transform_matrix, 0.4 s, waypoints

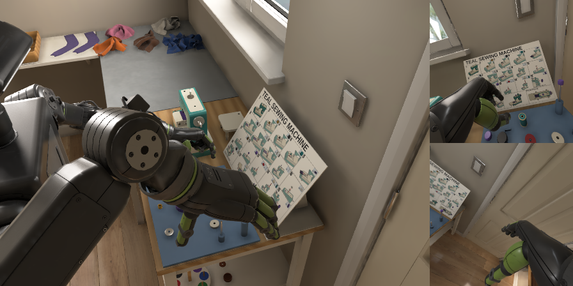R 360 -335 511, 0 0 -100, 100 0 0, 96, tips 15 -12 123, 21 106 124, 4 106 125, -13 107 122, -28 104 102. L 469 166 173, 38 -35 -86, -92 -21 -32, 18, tips 15 -24 124, 15 -70 126, 7 -43 74, -10 -40 66, -21 -39 60. Base. Camera 261 -632 930, 22 73 -64, 96 -30 -1
right matrix: 0.002 1.000 -0.001 0.360 1.000 -0.002 0.001 -0.335 0.001 -0.001 -1.000 0.511; gripper: 0.096; thumb: 0.015 -0.012 0.123; index: 0.021 0.106 0.124; middle: 0.004 0.106 0.125; ring: -0.013 0.107 0.122; little: -0.028 0.104 0.102
left matrix: 0.062 -0.924 0.378 0.469 -0.912 -0.206 -0.354 0.166 0.405 -0.323 -0.856 0.173; gripper: 0.018; thumb: 0.015 -0.024 0.124; index: 0.015 -0.070 0.126; middle: 0.007 -0.043 0.074; ring: -0.010 -0.040 0.066; little: -0.021 -0.039 0.060
base: 0.000 0.000 0.000

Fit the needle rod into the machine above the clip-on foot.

right matrix: 0.001 1.000 -0.001 0.360 1.000 -0.001 0.002 -0.335 0.002 -0.001 -1.000 0.511
left matrix: -0.290 -0.936 0.202 0.496 -0.929 0.224 -0.296 0.087 0.232 -0.273 -0.934 0.186
